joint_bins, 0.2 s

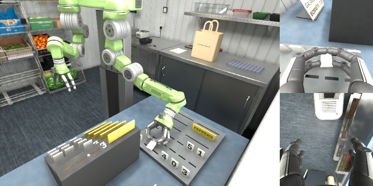R joints -32 -58 96 80 105 165 47, 314 -48 162, 0 0 -100, 0 100 0, 126, tips 18 -74 147, 18 74 147, -18 74 147, -18 -74 147. L joints 87 -15 71 27 87 -109 28, 297 593 54, 78 -9 -61, -12 -99 0, 0, tips 19 9 130, 18 -4 130, -18 -21 129, -18 23 130. Torso joints 764. Base. Camera 814 840 678, -72 -46 -52, -56 83 4

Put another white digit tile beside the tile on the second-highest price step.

128 128 128 128 128 128 128 255 128 128 128 128 128 128 128 128 128 128 128 128 122 123 138 133 113 128 139 0 128 128 128 128 128 128 128 128 128 128 128 128 128 128 128 128
